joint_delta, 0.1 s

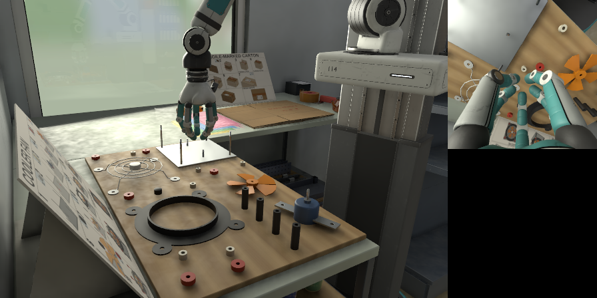R joints 38 38 112 0 30 -92, 443 -297 947, 0 0 -100, 58 81 0, 26, tips 0 -21 147, 19 -6 147, 13 17 147, -13 17 147, -19 -6 147. Torso joints 809. Base. Camera 1072 445 1243, -66 -67 -33, -71 70 1

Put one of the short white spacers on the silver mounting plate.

R496515494500492519501t500501500i500500500m500500500r500500500l500500500
